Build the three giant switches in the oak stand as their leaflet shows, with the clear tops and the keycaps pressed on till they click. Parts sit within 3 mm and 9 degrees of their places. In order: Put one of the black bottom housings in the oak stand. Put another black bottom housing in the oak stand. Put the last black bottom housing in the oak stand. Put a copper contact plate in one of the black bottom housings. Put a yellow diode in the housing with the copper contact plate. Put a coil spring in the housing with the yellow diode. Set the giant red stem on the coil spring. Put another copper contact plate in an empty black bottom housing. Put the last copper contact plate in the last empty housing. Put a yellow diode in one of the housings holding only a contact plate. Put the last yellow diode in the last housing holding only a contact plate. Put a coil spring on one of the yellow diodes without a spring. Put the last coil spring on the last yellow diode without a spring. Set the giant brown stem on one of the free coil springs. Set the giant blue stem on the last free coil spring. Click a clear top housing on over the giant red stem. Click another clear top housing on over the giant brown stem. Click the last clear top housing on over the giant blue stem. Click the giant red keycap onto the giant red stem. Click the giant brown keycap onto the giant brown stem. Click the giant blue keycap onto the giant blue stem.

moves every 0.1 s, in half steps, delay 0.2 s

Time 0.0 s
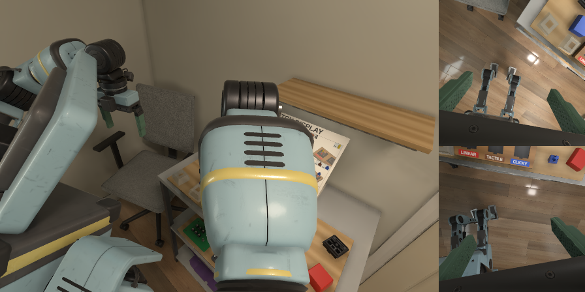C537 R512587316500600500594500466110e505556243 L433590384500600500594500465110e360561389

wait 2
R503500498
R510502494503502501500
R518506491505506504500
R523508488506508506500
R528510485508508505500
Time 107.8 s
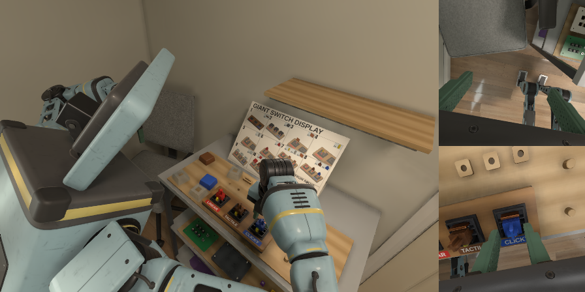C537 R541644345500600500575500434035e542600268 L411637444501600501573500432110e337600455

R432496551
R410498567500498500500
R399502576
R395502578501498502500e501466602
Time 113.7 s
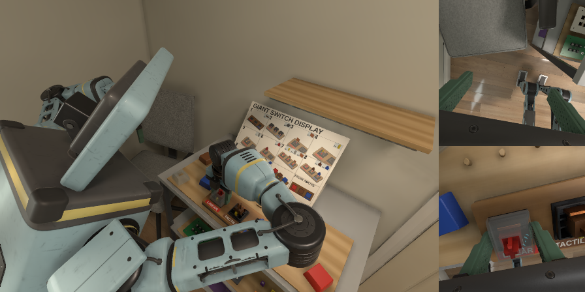C537 R508655374500600501574501433056e544595306 L411637444501600501573500432110e337600455

R500506500
R500500500
hold
hold
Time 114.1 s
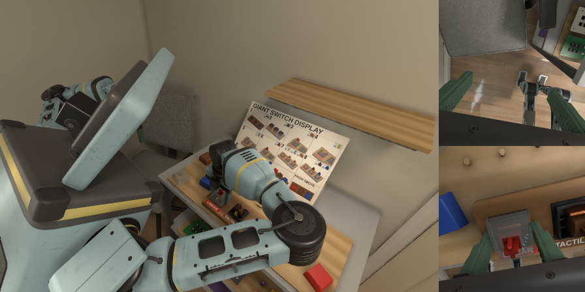C537 R508655374499600500574501433056e544594306 L411637444501600501573500432110e336599455

R500500500500500500510
hold
hold
hold
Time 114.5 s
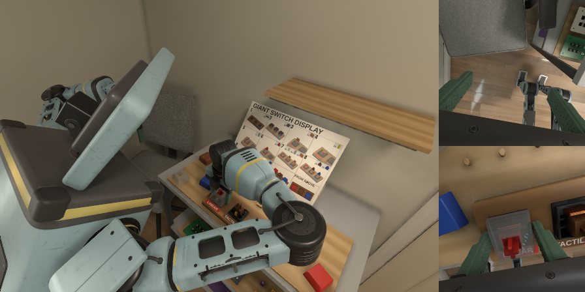C537 R508655374499600500574501433065e544594306 L411637444501600501573500432110e336599455

R500498500
R500486500
R498470501
R498444501
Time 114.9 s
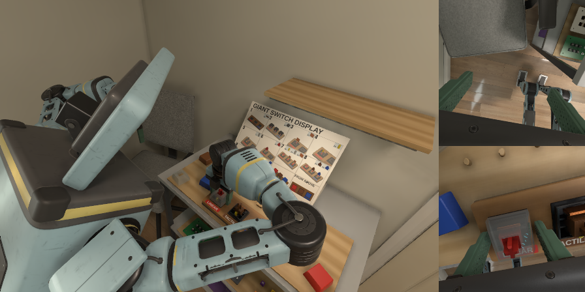C537 R508655374499600500574501433066e544594305 L411637444501600501573500432110e336599455

R493430504
R472444519500502500500e485464525
R447472537500506500500e479470555
R422490557500508500500e471474583
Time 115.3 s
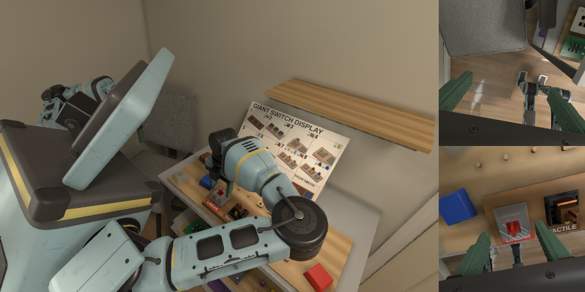C537 R507643375499600501574501433066e543589305 L411637444501600501573500432110e336599455

R404498570501510502500e461478601
R398504574501510502500e451482607
R398514574501510502500e443492607
R401536572500510500500e440506605
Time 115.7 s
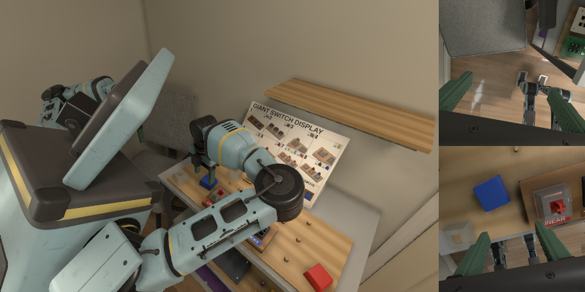C537 R490641388499600500570501428066e536583322 L411637444501600501573500432110e336599455

R410556567501508502500e441518595
R435554547501506502500
R463538527
R486518511
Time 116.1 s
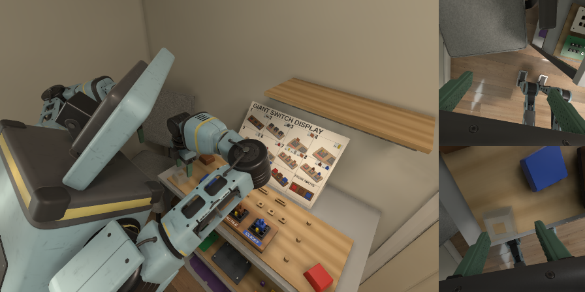C537 R469649402498600500565501424066e524584344 L411637444501600501573500432110e337600455

hold
hold
hold
hold
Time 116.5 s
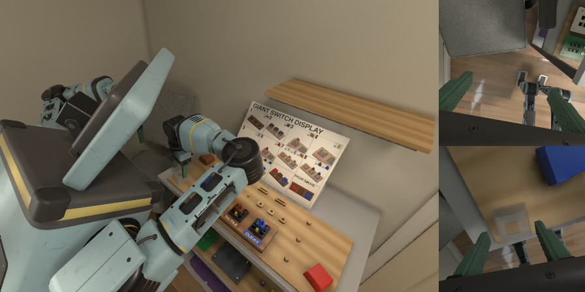C537 R466652404498600500564502423066e520586349 L411637444501600501573500432110e336600455

R500512500
R500524500
R500536500
R500540500
R500536500
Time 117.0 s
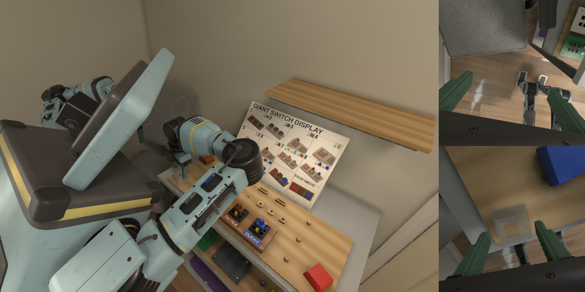C537 R466655404498600500564502423066e521587349 L411637444501600501573500432110e336600455

R500526500
hold
R502504499500500500479
hold
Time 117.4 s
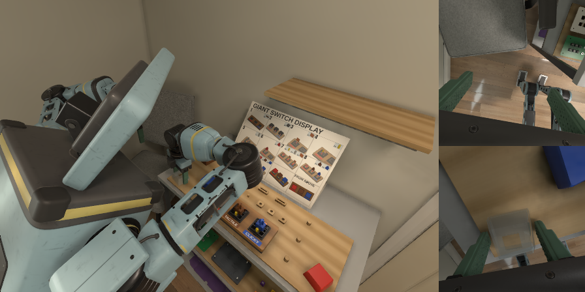C537 R466662404498600500564502423066e521592351 L411637444501600501573500432110e336600455

hold
hold
R500498500
R500488500
R502472499
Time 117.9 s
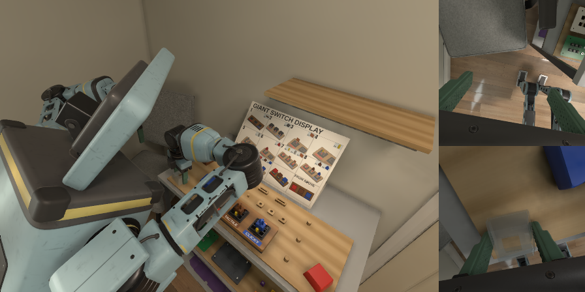C537 R466662404498600500564502423056e521592350 L411637444501600501573500432110e336600455

R516442488e507464477
R535418474500498500500
R561410451500496500500
R583422433499494498500
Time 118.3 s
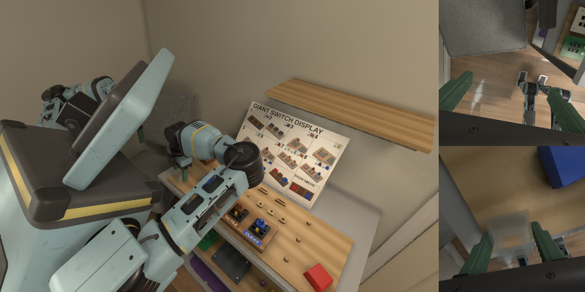C537 R468656403498600500564502423056e522588348 L411637444501600500573500432110e336600455

R597452425499494498500e558486395
R600480423497494499500e556502391
R600496423497494499500e550514390
R600500423499492498500e542520388
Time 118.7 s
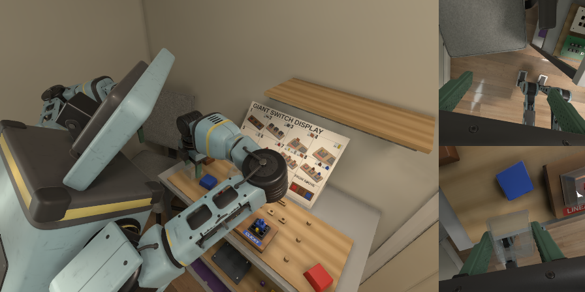C537 R484640391499600501567502426056e532582329 L411637444501600501573500432110e336600455

R600502423499492498500e535528388
R598502422498494501500e524528389
R594502427498494501500
R586506434499494498500
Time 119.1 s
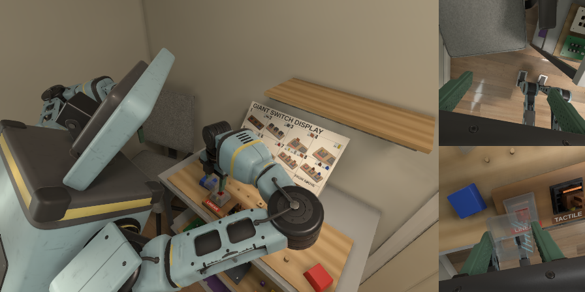C537 R506640374499600501571501430056e542586305 L411637444501600500573500432110e336600455

R561524454
R532542476499498498500
R512544493
R503534498
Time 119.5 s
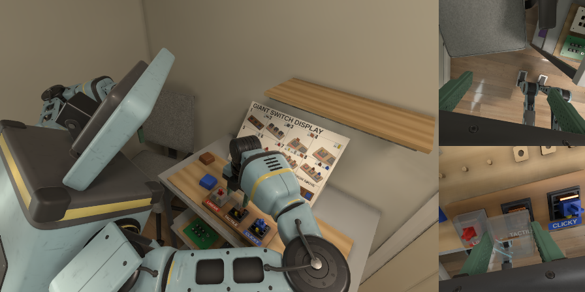C537 R523642361499600501574501432056e544593286 L411637444501600501573500432110e336600455

R500518500
hold
hold
hold
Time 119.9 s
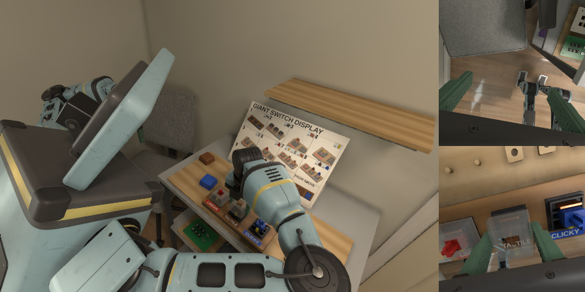C537 R525649359500600500574501433056e544596285 L411637444501600501573500432110e336600455

R500502500
R500504500
R500510500
R501516502
R501520502
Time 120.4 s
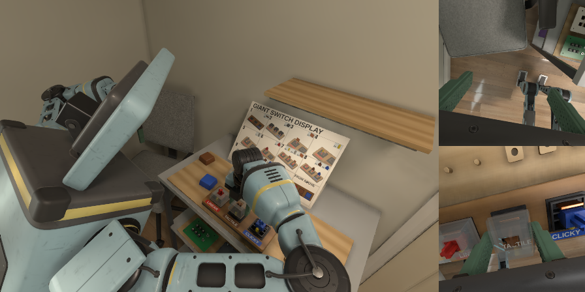C537 R525650360500600500574501433056e545596285 L411637444501600501573500432110e336600455

R500518500e500500500
R500518500
R500518500
R500520500
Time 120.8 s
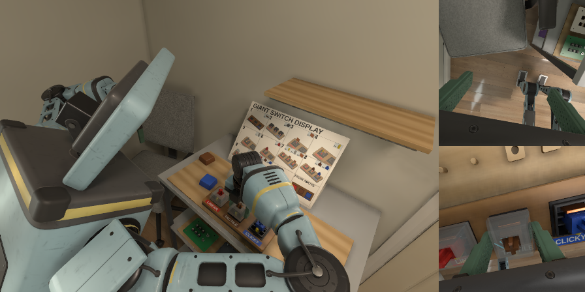C537 R525654360500600500574500433056e545598285 L411637444501600501573500432110e336600455

R500526500
R500534500
R500540500
R500540500
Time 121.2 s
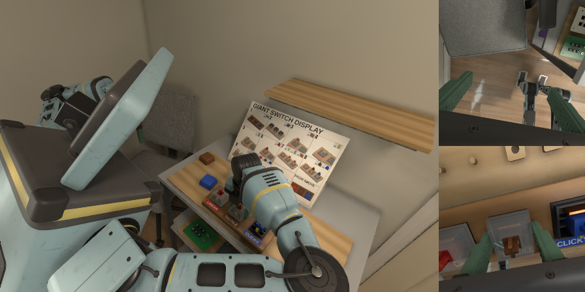C537 R525655360499600501574501433056e545598285 L411637444501600501573500432110e336599455

R500538500
R500526500
R500514500
R500506500
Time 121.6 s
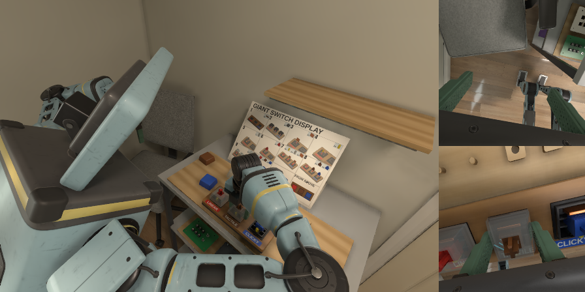C537 R525655360500600501574501433056e545598284 L411637444501600501573500432110e336599455

R500500500
hold
R500500500
hold
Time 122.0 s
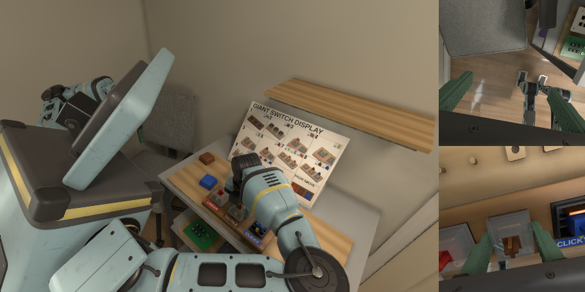C537 R525655360500600500574501433056e545598285 L411637444501600501573500432110e336600455

hold
R500500500500500500510
hold
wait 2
R500494500
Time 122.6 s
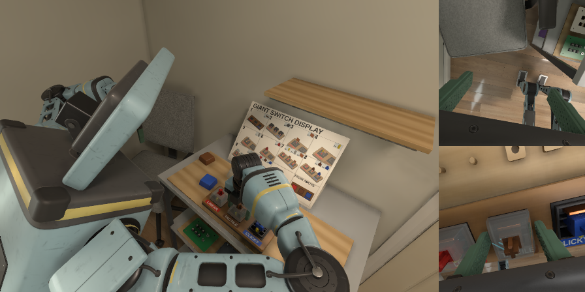C537 R525655360500600501574501433066e545598285 L411637444501600501573500432110e336599455

R500482500
R500462500
R500442500e494472501
R500442507500504500500
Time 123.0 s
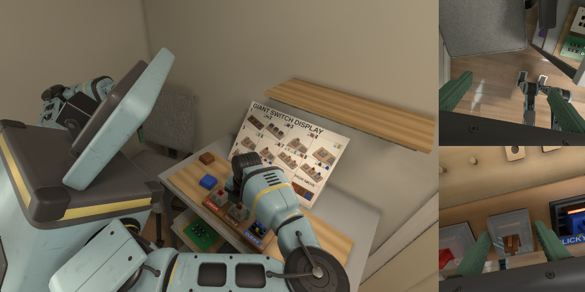C537 R525653360499600500574501433066e545598285 L411637444501600501573500432110e336599455

R499460517500512500500
R500480542498530501500
R502494576498554501500
R501500602500570500500e492478598
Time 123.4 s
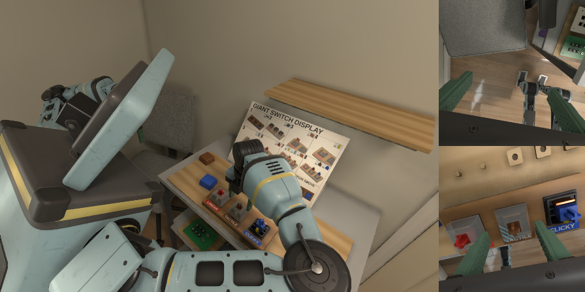C537 R525643361500600501571501430066e544593286 L411637444501600501573500432110e337600455

R500502615500578500500e484476608
R499502618500582500500e478484610
R501508617502582499500e471488609
R501524614502580499500
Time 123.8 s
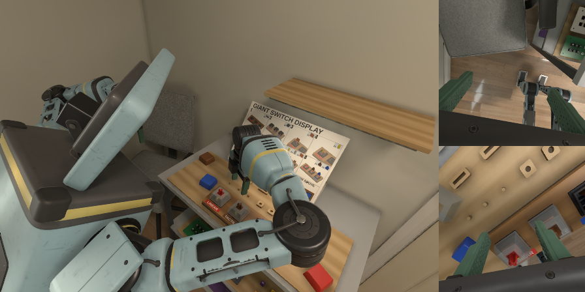C537 R525642381499600499532500405066e542588306 L411637444501600501573500432110e337600455

R501544609502576499500
R502552588500560500500
R501540556502538499500
R502524527502520499500
